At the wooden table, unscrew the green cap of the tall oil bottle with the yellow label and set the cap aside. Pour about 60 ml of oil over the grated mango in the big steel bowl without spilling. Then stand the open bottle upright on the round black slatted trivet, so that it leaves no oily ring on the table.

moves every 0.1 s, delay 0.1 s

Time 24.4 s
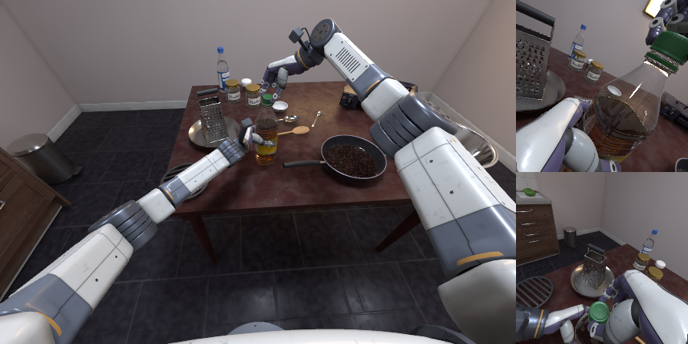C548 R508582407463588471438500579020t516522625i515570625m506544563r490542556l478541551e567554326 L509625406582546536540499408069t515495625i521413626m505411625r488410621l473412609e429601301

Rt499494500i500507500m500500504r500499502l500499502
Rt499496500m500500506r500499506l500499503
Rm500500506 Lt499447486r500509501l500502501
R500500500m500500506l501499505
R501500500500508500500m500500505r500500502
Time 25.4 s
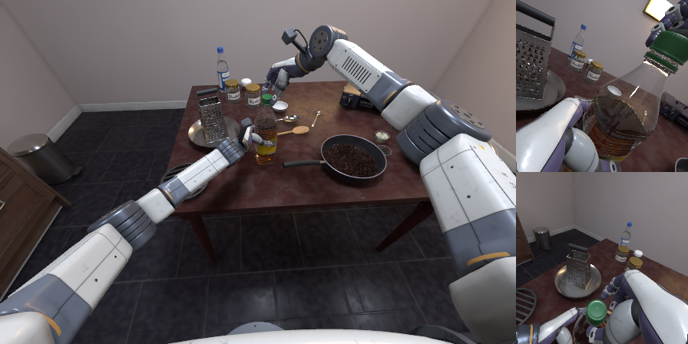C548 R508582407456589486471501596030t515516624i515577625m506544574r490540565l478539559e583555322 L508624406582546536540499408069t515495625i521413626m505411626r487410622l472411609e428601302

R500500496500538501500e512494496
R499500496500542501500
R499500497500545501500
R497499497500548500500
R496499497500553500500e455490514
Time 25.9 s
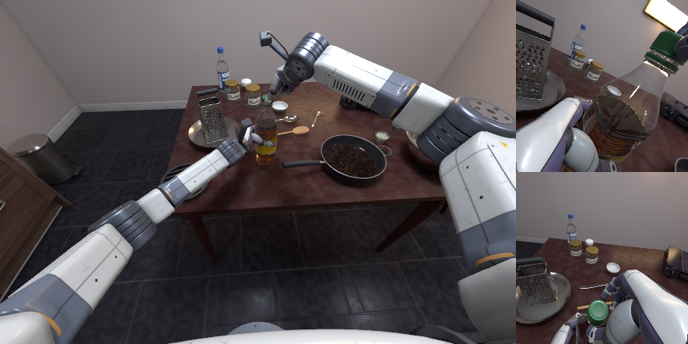C548 R508583406457588518539500592030t515516624i515577625m506544574r490540566l478539560e582552323 L508624406582546536540499408069t515495625i521413626m505411626r487410622l472411609e428601301

R496499498499558499500e437490515
R496500499499560499500e425491511
R495500498499555499500t500506500i500494500e421494505
R496501497500537499500t500503500i500498500e443495501 Lt500447486m500515499l501503501
Rt500508499i501493499m500500499r500500499l500500499e473497500
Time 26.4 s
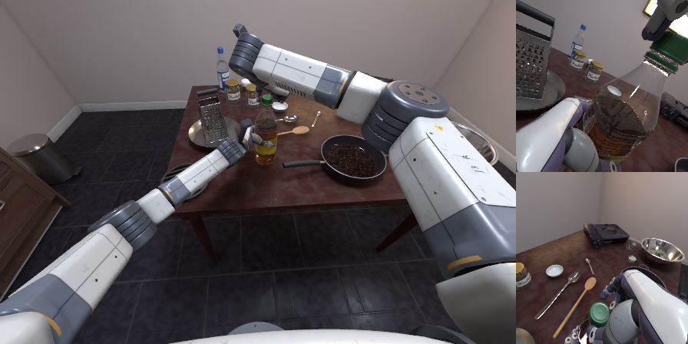C548 R508582406489588546597500523026t515519624i515574625m506544574r490540566l478539560e551548327 L509624406582545535540499408069t515495625i521413626m505411626r487410622l472411609e429601301

R502501499499504500500t500504500i500495500m500500501r500500501l501500500
Rt500504500i500496500
Rt500499500i500502500m500500501r500500501
Rt500506499i501495499m500500499r500500499l500500499
Rt500512498i501489498m500500497r500500497l500500497
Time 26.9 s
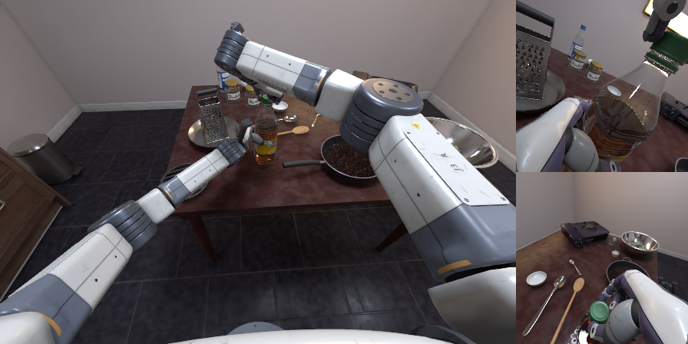C548 R508582406492588546599500517021t515521624i515571625m506544574r490540566l479539560e549548327 L509624406582546536540500408069t515495625i521413626m504411626r487410622l472411609e428601301

R501500500500496500500t501516497i502485497
R503500501500478500500m500500497r500500497l501500497
R504500502500458500500t501518496i502484496m500500497r500500497
R507500502500444500500t501519495i502483495m500500497r500500497l501501498e578505492
R506500502500440501500m500500497r500500497l500500498e573507487
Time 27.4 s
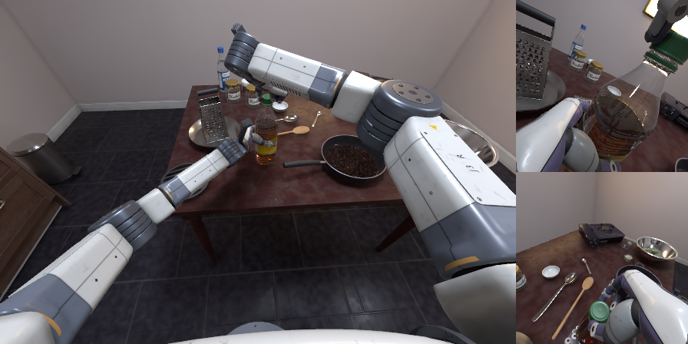C548 R508582406480588542591500542018t516523624i516569625m506544570r490540562l479539556e562549327 L509624406582545536540499408069t515495625i521412626m504411626r487410622l472411609e429601301

R504500503500443500500m500500497r500500497l500500498e556506487
R502500504500448500500m500500497l500500498e540504488
R501500504500452501500m500500497r500501497l500501498e524504492
R501500504500456501500
R502500504500459501500m500501498l500501499
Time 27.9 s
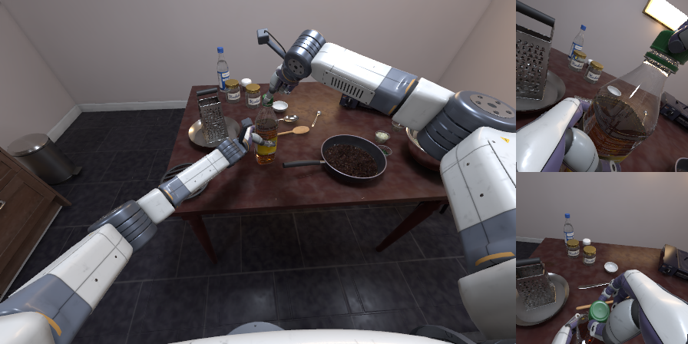C548 R508582406454589505512501599017t516524624i516569625m506544565r490541558l479540552e586552321 L509624406582546536540500408069t515495625i521413626m504411626r487410622l472411609e429601302

R501500504500462501500
R500500504500465501500m500501498r500501499l500501499
R499500504501468501500
R499500503500470501500
R499499502500475501500r499502499 Lt501447485i499517499m500515498r501508500l500504501
